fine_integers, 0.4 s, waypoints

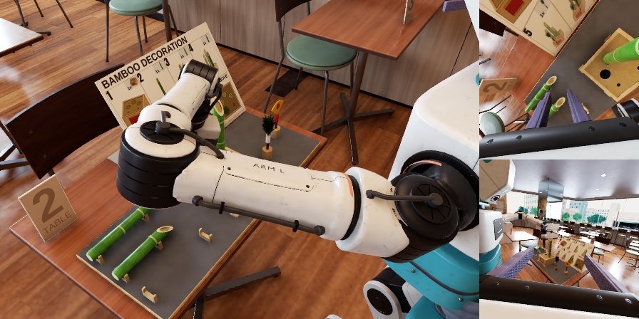R 326 -385 1084, 45 89 -7, 89 -45 -2, 128. L 517 327 838, 18 23 -96, -38 -88 -29, 40. Base. Camera -74 598 1464, 58 -46 -67, -61 -79 0
32601,-38507,108428,-16113,-9714,-14849,12800,51710,32750,83835,-28022,5996,-1874,3968,0,0,0

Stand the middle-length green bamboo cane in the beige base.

32601,-38518,108419,-16114,-9721,-14843,12800,53290,38965,83530,-26241,10125,2516,3968,-5,2,3
